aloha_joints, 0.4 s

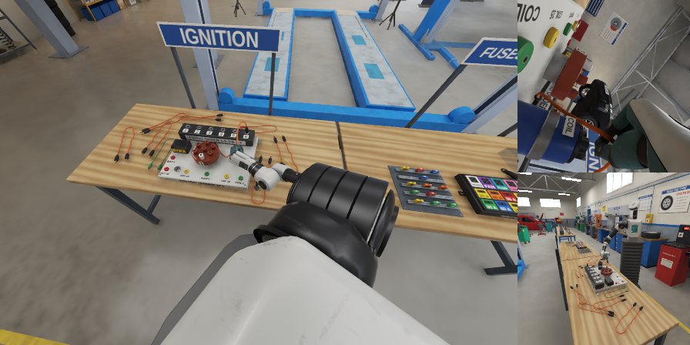R joints -18 40 83 -135 -31 99, 447 -432 157, 74 -67 -1, 65 72 24, 0, tips 13 43 125, 17 51 126, 7 45 63, -10 42 56, -22 42 51. Torso joints 445. Base. Head -52 55. Camera 34 -62 736, 35 -45 -82, -79 -61 0
[-0.319, 0.701, 1.455, -2.363, -0.549, 1.725, 0.00, 0.013, 0.043, 0.125, 0.017, 0.051, 0.126, 0.007, 0.045, 0.063, -0.010, 0.042, 0.056, -0.022, 0.042, 0.051, 0.445, 0.000, 0.000, 0.000, -0.913, 0.961]

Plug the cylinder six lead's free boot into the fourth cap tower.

[-0.490, 0.797, 1.568, -2.172, -0.643, 1.616, 0.00, 0.017, 0.063, 0.117, 0.020, 0.031, 0.117, 0.007, 0.045, 0.063, -0.010, 0.043, 0.055, -0.021, 0.041, 0.051, 0.445, 0.000, 0.000, 0.000, -0.912, 0.961]
